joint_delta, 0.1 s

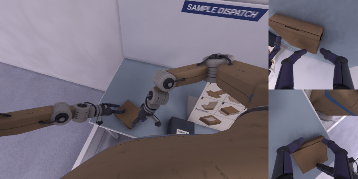R joints 59 30 -93 116 -63 -24 59, 223 -96 54, -10 35 -93, -26 90 36, 49, tips 0 -33 146, 0 33 146. L joints 61 23 -111 92 -10 -10 2, 345 -19 49, 15 -73 -67, 77 51 -38, 36, tips 0 27 146, 0 -26 146. Torso joints 638. Base. Head -18 57. Camera 82 -23 644, 51 -17 -84, -31 -95 0

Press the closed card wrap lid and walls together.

R507449484472507493524501t500500499i500501500 L494489501499501486500501t500499500i500500500 B500500500 E501500
